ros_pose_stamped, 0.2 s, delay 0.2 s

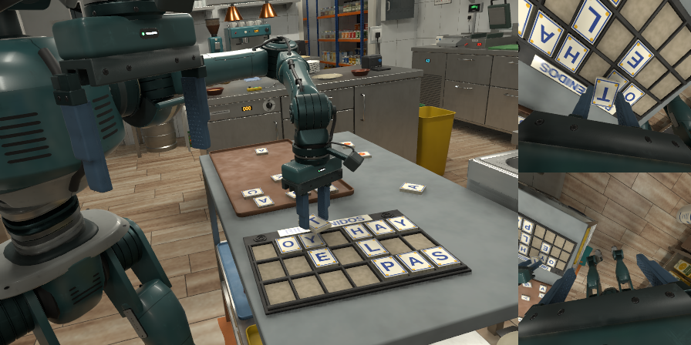R 412 -61 302, 0 0 -100, 0 -100 0, 110. L 379 294 53, -2 0 -100, -32 -95 1, 39. Base. Camera 698 -271 404, -57 74 -36, 81 58 -9
right_pose: {position: {x: 0.4120, y: -0.0611, z: 0.3020}, orientation: {x: 1.000, y: 0.000, z: 0.000, w: 0.000}}
right_gripper: {position: 0.1100}
left_pose: {position: {x: 0.3790, y: 0.2940, z: 0.0529}, orientation: {x: 0.986, y: -0.164, z: -0.008, w: 0.003}}
left_gripper: {position: 0.0387}
base: {forward: 0.0000, left: 0.0000, turn_left: 0.000}

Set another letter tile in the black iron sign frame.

right_pose: {position: {x: 0.4120, y: -0.0612, z: 0.3018}, orientation: {x: 1.000, y: 0.000, z: 0.000, w: 0.000}}
left_pose: {position: {x: 0.4427, y: 0.2163, z: 0.0500}, orientation: {x: 0.949, y: -0.316, z: -0.006, w: 0.002}}
left_gripper: {position: 0.0000}
base: {forward: 0.0001, left: -0.0001, turn_left: 0.000}
